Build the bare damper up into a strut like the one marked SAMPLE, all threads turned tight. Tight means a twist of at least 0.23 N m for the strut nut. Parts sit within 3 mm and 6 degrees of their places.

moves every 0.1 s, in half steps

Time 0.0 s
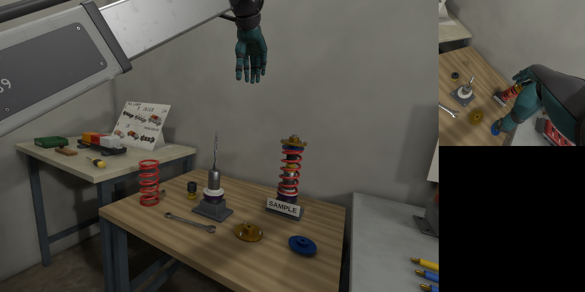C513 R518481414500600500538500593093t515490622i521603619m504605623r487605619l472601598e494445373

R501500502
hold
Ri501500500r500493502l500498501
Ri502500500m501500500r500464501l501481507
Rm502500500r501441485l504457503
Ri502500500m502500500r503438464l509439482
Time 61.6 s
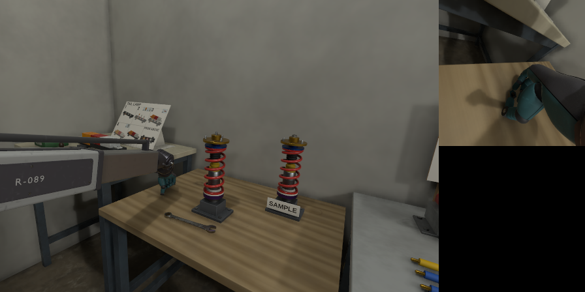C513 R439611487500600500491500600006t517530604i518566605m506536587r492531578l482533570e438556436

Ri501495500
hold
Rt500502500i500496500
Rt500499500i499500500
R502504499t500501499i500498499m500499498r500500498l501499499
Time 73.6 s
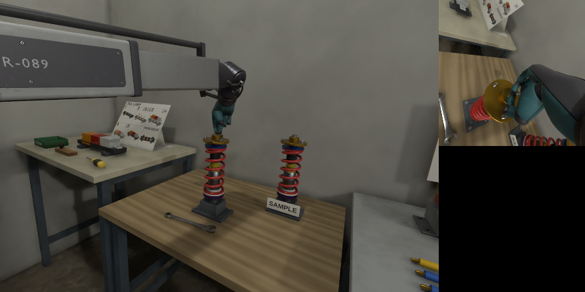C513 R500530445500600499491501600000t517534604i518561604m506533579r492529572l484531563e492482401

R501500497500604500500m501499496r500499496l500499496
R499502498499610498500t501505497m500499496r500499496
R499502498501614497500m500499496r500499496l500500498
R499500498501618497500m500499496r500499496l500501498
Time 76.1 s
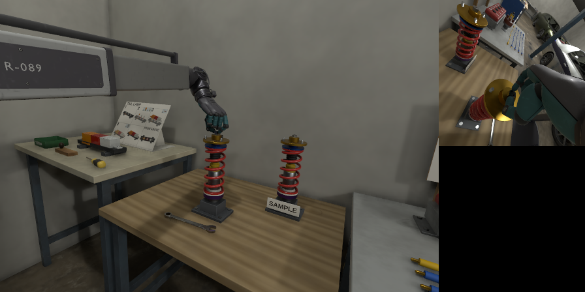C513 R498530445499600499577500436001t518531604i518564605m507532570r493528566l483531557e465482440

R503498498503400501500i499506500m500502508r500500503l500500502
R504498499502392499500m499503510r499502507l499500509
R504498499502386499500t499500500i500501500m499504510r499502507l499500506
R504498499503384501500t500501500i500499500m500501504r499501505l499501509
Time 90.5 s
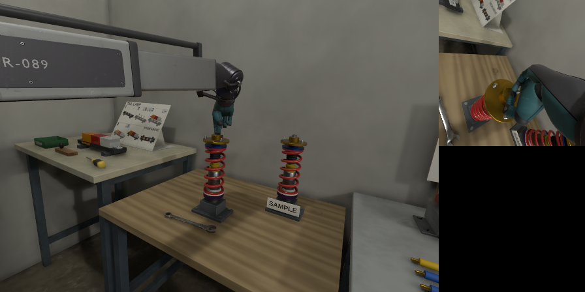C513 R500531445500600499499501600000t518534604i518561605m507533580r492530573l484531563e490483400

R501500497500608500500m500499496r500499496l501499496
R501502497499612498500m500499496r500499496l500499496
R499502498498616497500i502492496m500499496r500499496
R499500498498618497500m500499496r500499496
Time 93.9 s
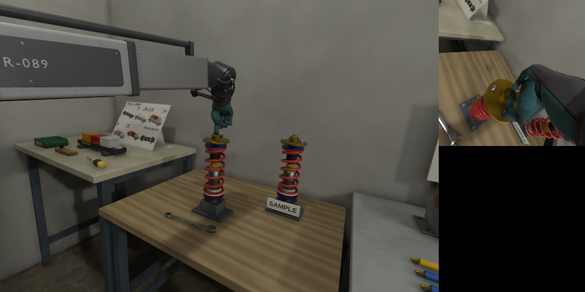C513 R499531445501600499497501600008t517529604i518567605m507536586r491531576l482532567e485482399

R502500503502402503500r500500502l500500502
R501502502502414503500
R503502501501446502500
R503500501l500500503
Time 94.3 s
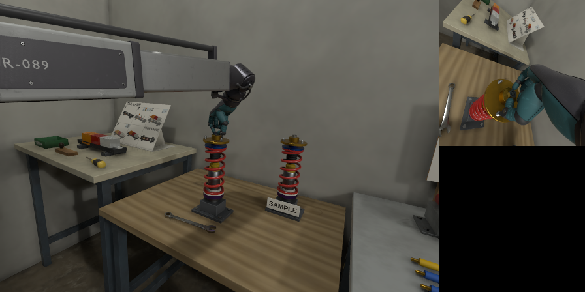C513 R500531446501600500449500586008t517529604i518567605m507536586r491531578l482532568e499482405

hold
Rl500500502
Rt501502500i500498500
Rt500505500i500495499
Ri500495499
Ri500495499
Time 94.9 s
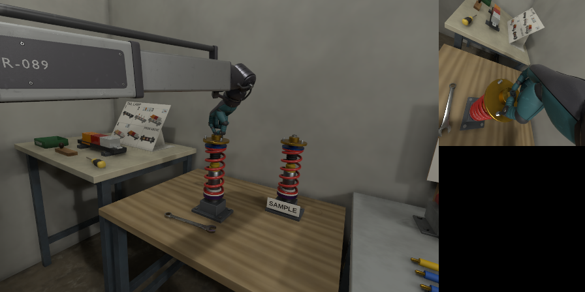C513 R500531445501600500449500586002t517532604i518563605m507536586r491531578l482532570e500482405

Rt500501500i500500499
Rt501499499i501497499l501500500
Rt501502497i501495497m500498496r500499496l501500497
Rt501504497i501493497l502499496
R500500500500506500500m500498496r500499496
R500500500498536501500t500506498i501493497m500498496r500499496l502500496
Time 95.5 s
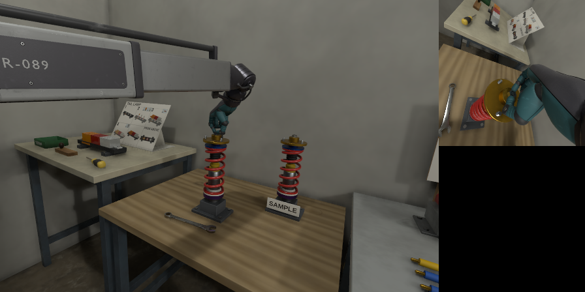C513 R500531446501600500449500586000t518533603i518561604m507535583r491531575l483531567e499483405

R500500500498570501500m500498496r500499496l501499496
R499500498500590500500m500499496r500499496
R501502497502600499500m500499496r500499496l501499496
R501502497502608499500m500499496r500499496l501500496
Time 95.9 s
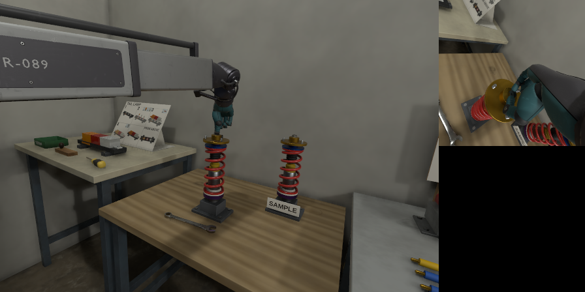C513 R500531445499600499509501600000t517534604i518561604m507533578r492529571l483530562e485483399

R499502498499612498500i502492496m500499496r500499496
R499502498499616498500m500499496r500499496l500500498
R499502498499618496500m500500496r500500496l500500498
R498502501499620496500
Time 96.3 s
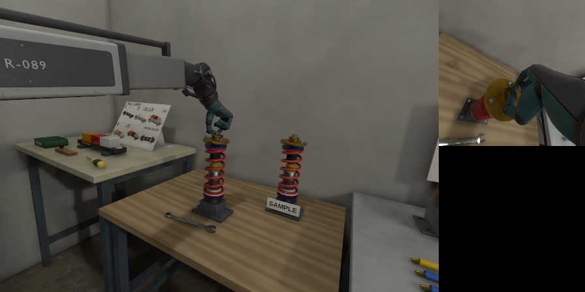C513 R499531445499600500581501559000t518534604i519561605m507532573r492528567l483530558e467483404

R498502501498620497500m500500497r500500497l500501499
R498500501498618497500
R498500501498616497500m500500498r500500497
R499502503497610499500
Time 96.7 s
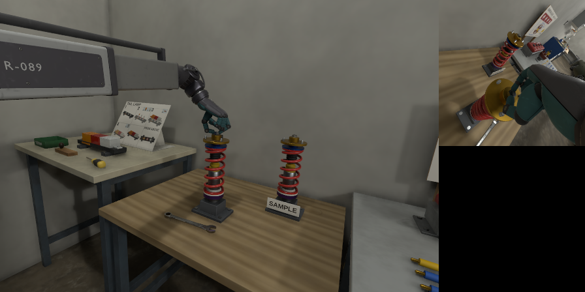C513 R499531445500600501599500487000t518534604i519561605m507532570r492528565l483531556e460483425

R499502503497606499500
R499500503497598499500
R499500503496586501500
R501500502497552502500
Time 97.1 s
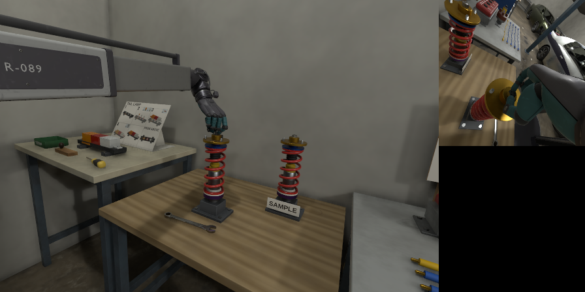C513 R498531445501600501558500419000t518534604i519561605m507532570r492528564l483531556e468483443

R500500500498520501500
R500500500
hold
Rt500504498i500494497
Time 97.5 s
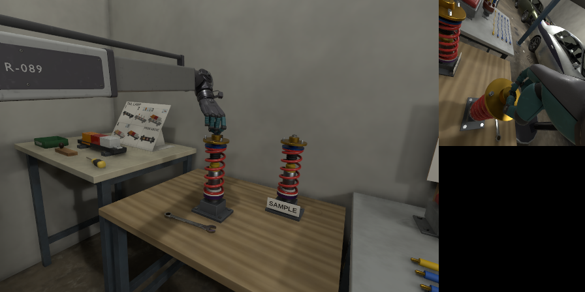C513 R498531445501600500551500414000t518534604i519561605m507532570r492528564l483531556e470483445

Rt500501499i500498499r500500499
Rt500499500i500501500r499500500
R500500500500498500500r499500500
R500500500500492500500t500498500i500501500r500500499
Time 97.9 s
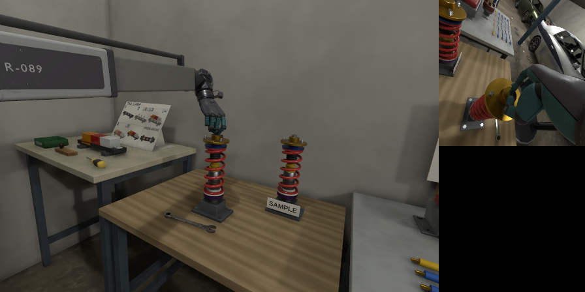C513 R498531445500600500552500414000t518533604i519563605m507532570r491528565l483531556e469483445

R502500499500464500500r500500499
R503498498500432500500t500496500i500503500
R503496498500410500500i500503500
R503498498500400500500
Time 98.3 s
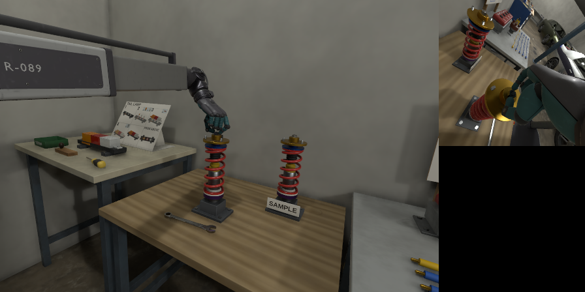C513 R499531445500600500583500444004t518530604i519566605m507532570r492528565l483531556e463482435

R503498498500392500500m500501508r500501505l499501504
R503498498503388501500i499500500m500502509l500500505
R504498499503384501500m499503510l500500507
R504498499503382501500m499503509r500502508l500500510
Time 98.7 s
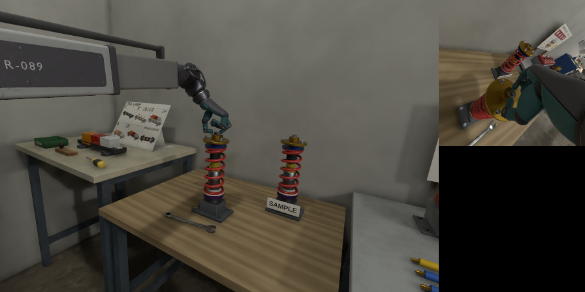C513 R499531445499600499597501522006t518529604i518567605m507534578r492529570l482531561e461482414

R504498499503380501500m499502507r500501503l500500506
R503498501504382499500m500501505r500501503
R504498502506384501500m500501503r500501503l500501502
R504500502504386502500m500501502
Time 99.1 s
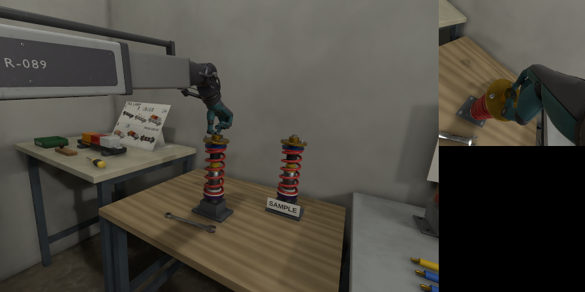C513 R499531445501600498546501589007t518529604i518567605m506536585r492531575l482531567e475482400

R504500502504388502500l500501502
R504500502504394502500l500501503
R502500503502402503500
R502502503502414503500
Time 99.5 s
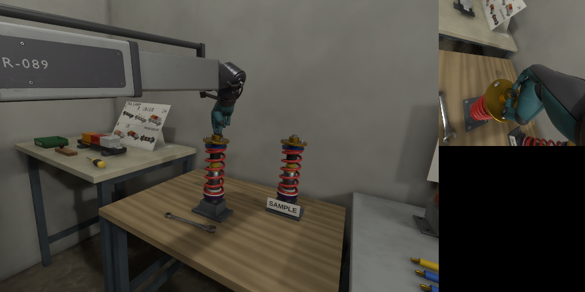C513 R499531445501600500470501596008t518529604i518567605m506536586r492531578l482533570e494483402

R501502502502446503500l500500501
R503500501499480503500
hold
hold
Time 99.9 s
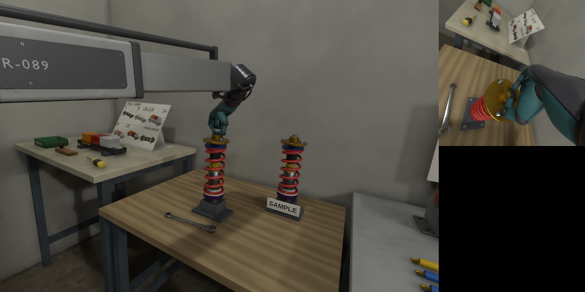C513 R500531445500600500449500586008t518529604i518567605m506536586r492531578l482532570e500483406

Rt500502500i500498500
Rt500505500i501495499
hold
Ri501495499
Ri499500500
Rt500499499i500498499
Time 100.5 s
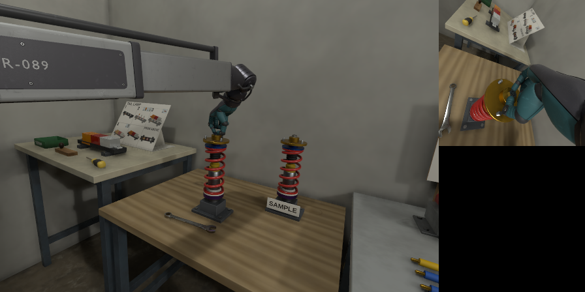C513 R500531445500600500449500586002t518533604i519562605m506536586r492531578l482532570e500483406

Rt500502498i500495498m500499497r500499496l501499497
Rt500504497i501493496m500498496l502499496
R500500500500506500500m500498496r500499496
R500500500500536500500t501506497i502492496m500498496r500499496l502500496
R500500500500570500500m500498496r500499496l501499496
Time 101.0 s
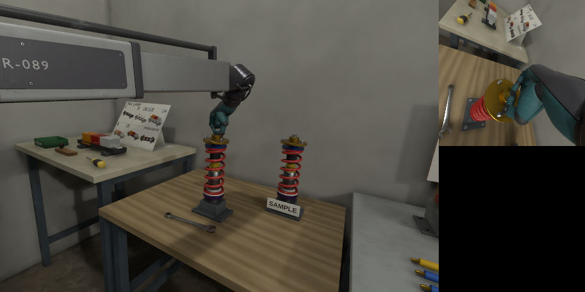C513 R500531446500600500459500591000t518533603i519561604m506534582r492530574l483531566e498483404

R500500500500590500500t500506498i501493497m500499496r500499496
R499502498500600500500m501499496r500499496l501499496
R499502498499608498500m501499496r500499496l501500496
R499502498499612498500m500499496r500499496
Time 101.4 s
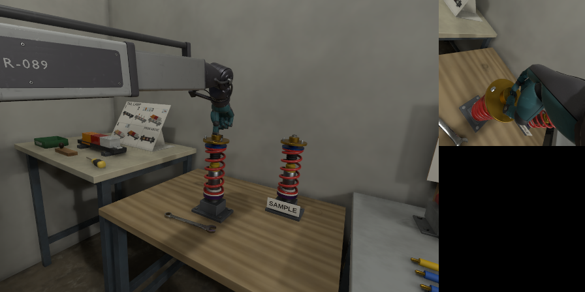C513 R499531445499600499529501596000t518534604i518561604m507533577r492529570l484530561e480483399

R500502500501616497500m500499496r500499496l500500498
R500502500498618497500m500499496r500499496l500500498
R500502500498620497500
R498502501498620497500m500500497r500500497l500501499
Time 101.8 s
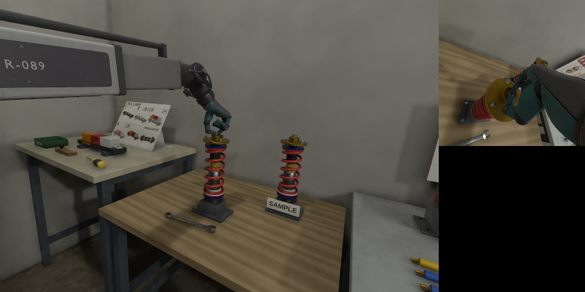C513 R499531445498600500586501550000t518534604i518561604m507532573r492528566l483530558e463483409

R498502501498618497500
R498500501496616498500
R498500501497612499500
R499500503497606499500m500501499r499501498
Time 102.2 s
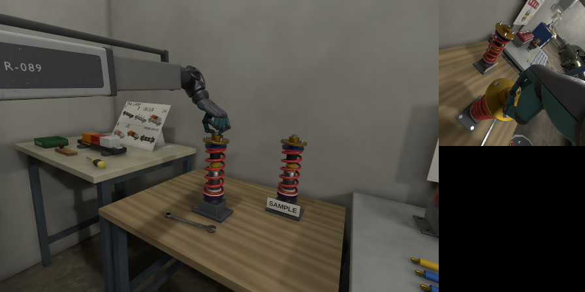C513 R499531445500600501591501458000t518534604i518561604m507532571r492528565l483531557e461483430

R499500503497598499500
R499500503496586501500
R499500503496552501500
hold
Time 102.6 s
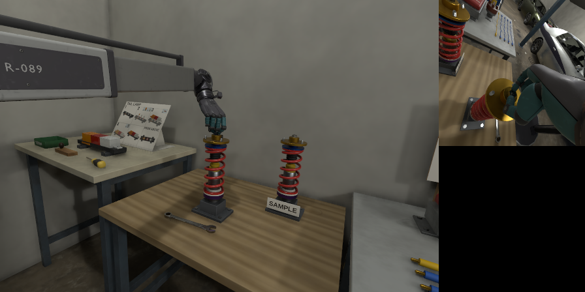C513 R498531445501600500552500415000t517534604i518562605m507533570r492529564l483531557e469483445

R500500500498504501500
hold
hold
Rt500504498i501494497r500500499
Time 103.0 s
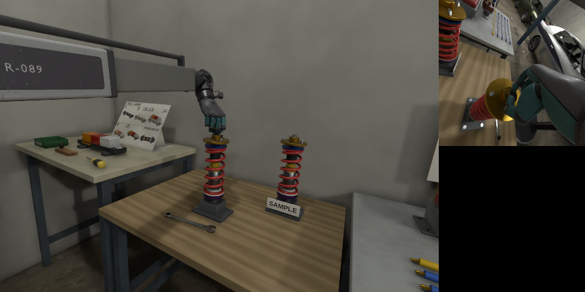C513 R498531445500600500551500414000t518534604i518562605m507533570r492529564l483531557e470483445

R500500500500498500500t500501499i500498499
Rt500499500i500501500r499500500
R500500500500494500500r499500500
R502500499500464500500t500498500i500501500r500500499
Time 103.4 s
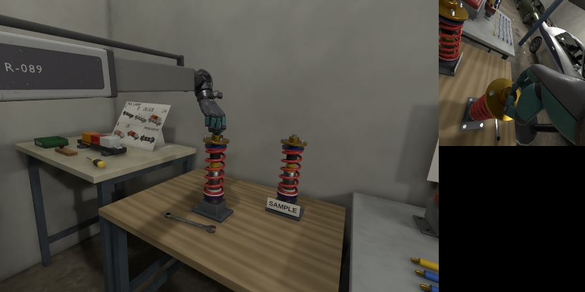C513 R498531445500600500556500417000t518533604i518563605m507533570r492529564l483531557e469483445

R502498499501430502500r500500499
R502496499501410502500t500496500i500503500
R503496498500400500500
R503498498502392499500i500503500
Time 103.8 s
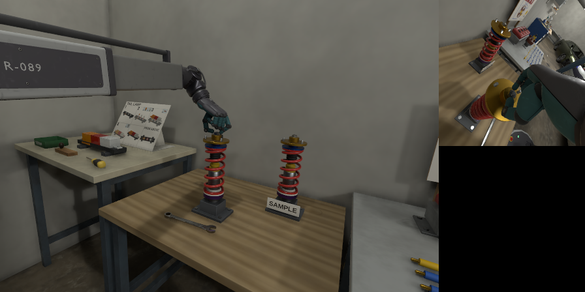C513 R499531445499600499592501461004t518530604i518566605m507533570r492529564l483531557e461482431

R503498498502388499500m500500504r500500503l500500502
R503498498502384499500i499500500m500501510r500499505l500500504
R504498499503382501500i500499500m499501511r500502509l500500509
R504498499503380501500i500499500m499502511l500500506
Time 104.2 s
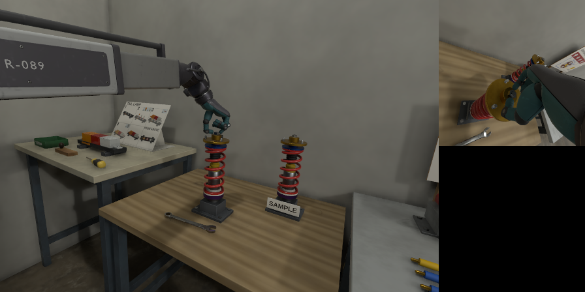C513 R499531445500600498585501552006t518529604i518567605m507533580r492529571l482531563e463482409

R504498502503380501500m499503507r500501505l500501508
R504498502504382502500r499501503l500501506
R504500502504386502500m500501503r499501503l500501506
R504500502504390502500m500501502r500501503l500501502
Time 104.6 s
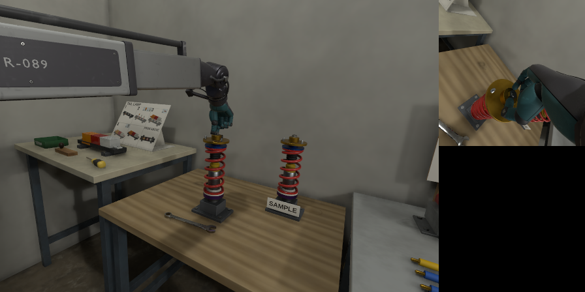C513 R499531445501600498516502599007t518529604i518567605m506536586r491531577l482532569e480482399

R504500502504394502500r500501502l500501502
R502500503502402503500
R502502503502414503500
R501502502502446503500
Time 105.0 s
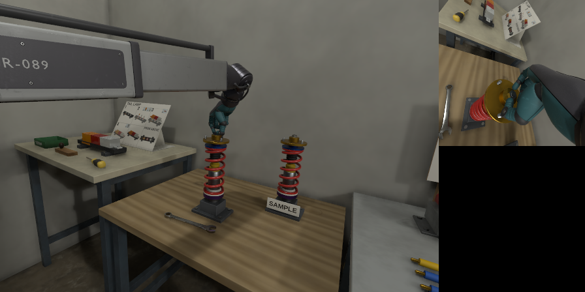C513 R499531446501600500452500588008t518529604i518567605m506536586r491532578l482532570e497483404

hold
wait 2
Rt500502500i500498500
R503500501t500505500i501495499
hold
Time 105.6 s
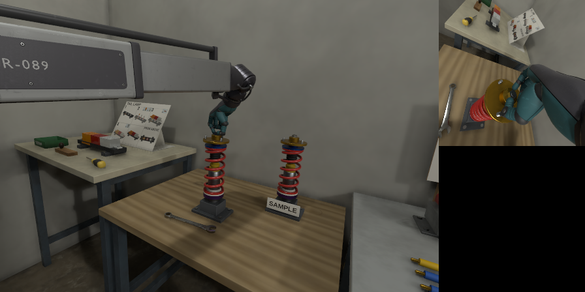C513 R499531446500600500449500586006t518530604i518566606m506536586r491532578l482532570e500483406

R502498499i500500499
Rt500498500i500500499
Rt500500499i500497499m500499499r500499498l501500499
Rt500503498i501493498m500498496r500499496l501499496
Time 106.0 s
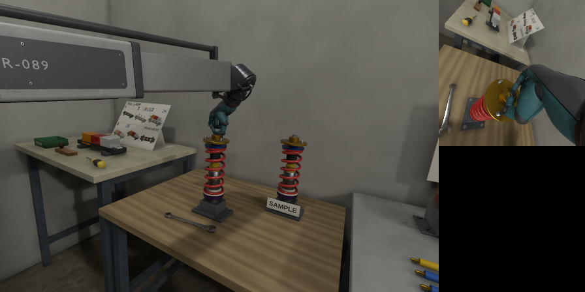C513 R499531445500600500449500586002t518532604i519563604m506536586r491531578l482532570e500483405

Rt500506497i501493497l502499496
Rm500498496r500499496l502499496
Rt500506498i501493497m501498496r500499496l502500496
R500500500500506500500m501498496r500499496l501499496
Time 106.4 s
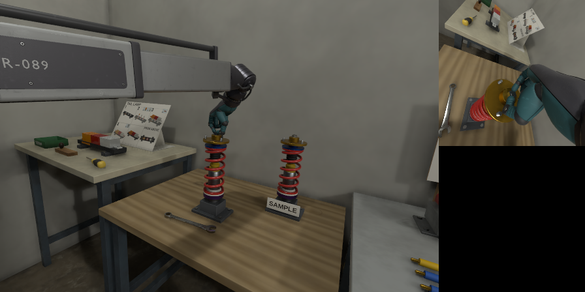C513 R499531445500600500449500586000t518534603i519561604m507533581r492530573l484531564e500483405

R502502499498536501500t501506497m500499496r500499496l501499496
R502502499498570501500m500499496r500499496l500499496
R502504499500590500500m500499496r500499496
R502504499499600498500t500506497m500499496r500499496l500500497
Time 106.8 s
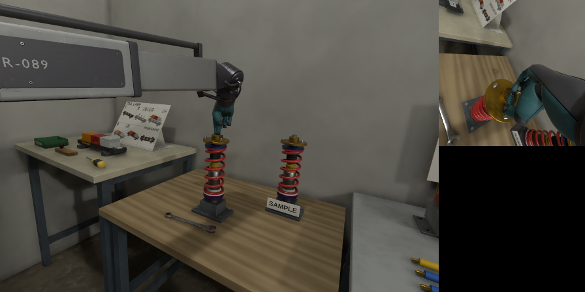C513 R500531445499600499499500600000t519534603i519561604m507532576r492529569l483530559e490483400

R502504499499608498500m500499496r500499496
R502504499501612497500
R499504498501616497500m500500497r500500496l500501499
R499502498499618498500
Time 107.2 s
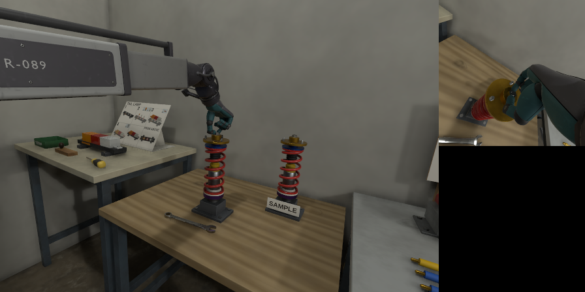C513 R499531445499600500566501576000t518534603i519561604m507531573r492528566l483530557e471483401

R500502500498620497500
R500502500498620497500m500501498r500501497
R500502500498618497500
R500502500498616497500
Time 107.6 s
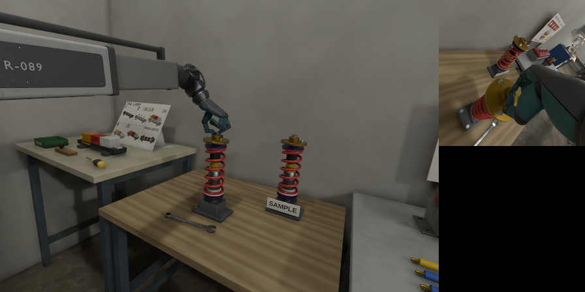C513 R499531445499600501600501498000t518534604i519561604m507532570r492529564l483531556e460483419

R500502500497612499500
R501502502497606499500
R501502502497598499500
R498502501497586499500
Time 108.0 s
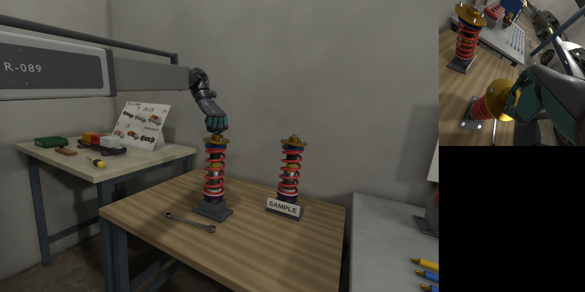C513 R498531445501600501564501423000t518534604i519561604m507532570r492529564l483531556e465483439

R500502500497554502500
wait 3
Rt500503498i501496498r500500499
Rt499500500i500501500r500500499l501500500
Rt500499500r499500500l499500500
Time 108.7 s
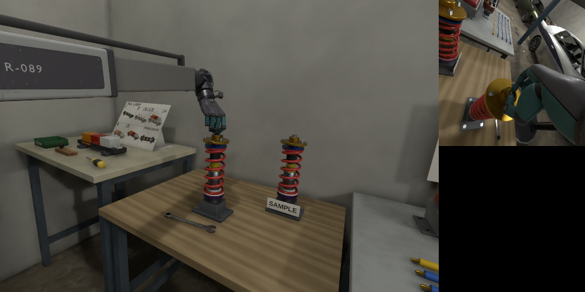C513 R498531445500600500551500414000t518534604i519562604m507532570r492529564l483531556e470483445

R500502500500492500500r499500500l499500500
R502500499500464500500t500498500i500501500r500500499l500500501
R503498498500432500500t500498500r501500500l501500500
R503496498502410499500t500495501i499503500
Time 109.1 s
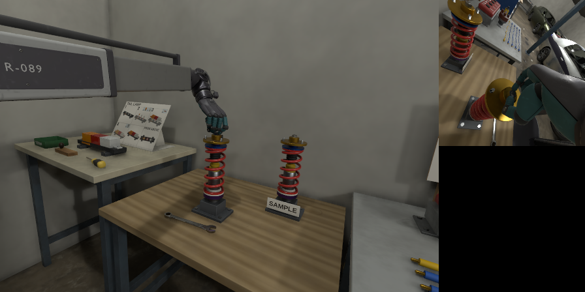C513 R499531445500600500571500430001t518532604i519563604m507533570r492529564l482531556e465483440

R503496498502400499500t500497500i499503500
R503498498502392499500
R503498498502388499500m500501508r499500503l500501504
R503498498503384501500t499500500m500502509r499501510l500500506
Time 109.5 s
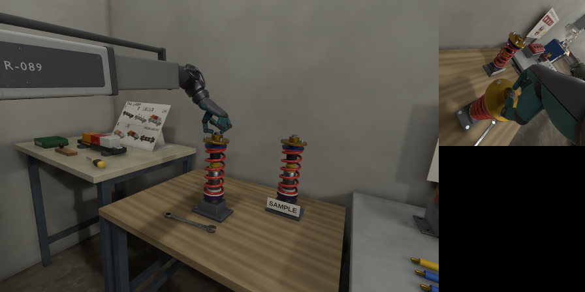C513 R499531445499600499599501490005t518529604i518566605m507533570r493529564l483531556e460482419

R503498501503380501500m500502509l500500507
R504498502503380501500m499502506r499501505l500500510
R506498501503380501500m499502505r499502505l500501509
R506498501504382499500r500501503l500500503
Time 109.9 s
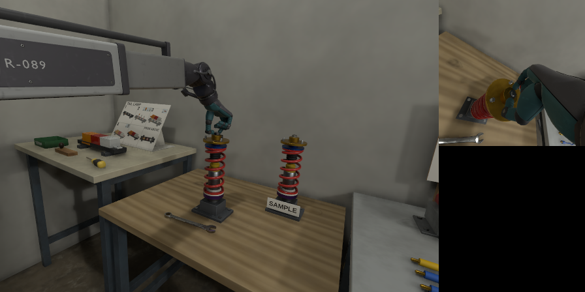C513 R499531445499600498572502570007t517529604i518567605m507535580r491530574l483531565e471482402

R504498502506386501500m500501503r500501503l500501502
R502498503504390502500m500501503l500501502
R502500503502394503500l500501503
R502500503502402503500m500501502
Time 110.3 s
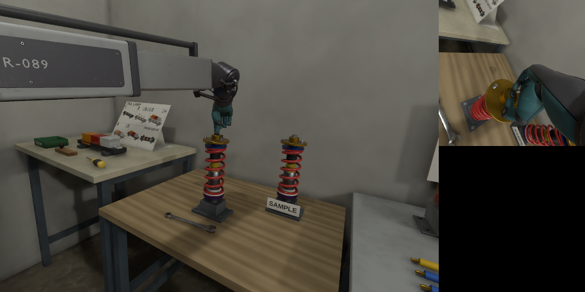C513 R499531445501600499487501599008t517529604i518567605m506536584r491531578l482532569e490483400

R502502503502414503500m500500502
R503502501502446503500
R503500501l500500501
hold
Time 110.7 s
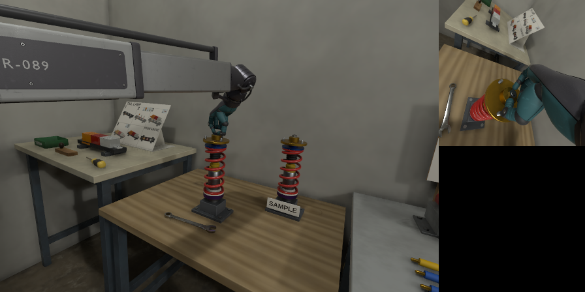C513 R499531445500600500449500586008t517529604i518567605m506536586r491532578l482532570e500483405

hold
Rt500502500i500499501
Rt500505500i500496500
hold
Ri501495499
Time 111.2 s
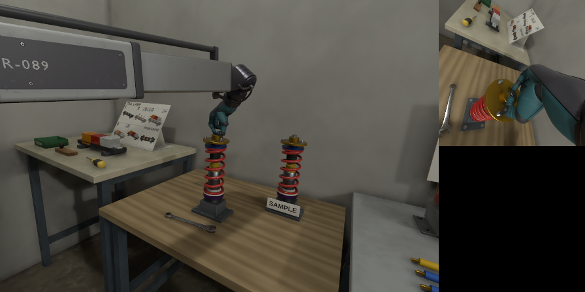C513 R499531445500600500449500586001t517533604i518563605m506536586r491532578l482532570e500483405

Rt500502500i501495499
Rt500498499i500499499
Rt500500498i500497498m500500499r500499498l500500499
Rt501503497i501495497m500498496r500499496l501499496
R501500502499506498500t501505498i501494497l502499496
R500500500499536498500t501506498i502493497m500498496r500499496l502500496
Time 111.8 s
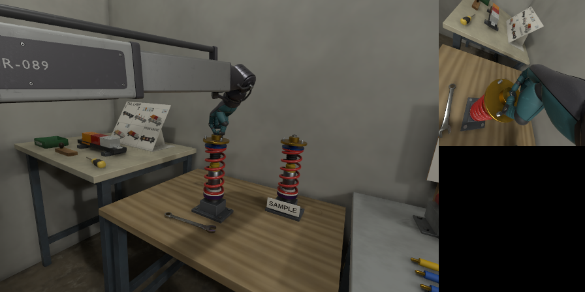C513 R500531446500600500453500588000t518533603i519561604m506534583r491531575l483531566e500483405

R502500499500570500500t500506498i501493497m500498496r500499496l502500496
R501500497500590500500m500499496r500499496l501499496
R501500497500600500500m500499496r500499496l501499496
R502502499499608498500m500499496r500499496l500499496
